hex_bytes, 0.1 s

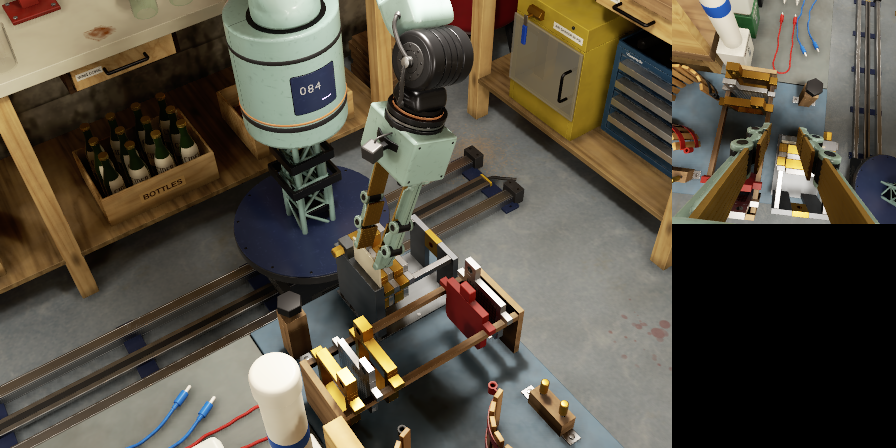R -12 966 874, -28 95 -16, -52 -1 85, 44. Base. Camera 1227, -6 72 69, 100 8 0

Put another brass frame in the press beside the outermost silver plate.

88272F8B97F5801803BF8800800800
